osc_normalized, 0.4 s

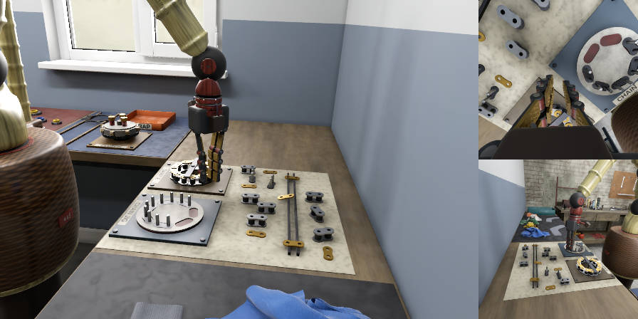R 556 101 880, 0 -1 -100, -70 -71 0, 18. Base. Camera 749 -735 1261, -13 92 -37, 99 15 4

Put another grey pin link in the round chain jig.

[0.380, 0.582, -0.024, 0.002, 0.001, -0.595, 0.72, 0.000, 0.000, 0.000]
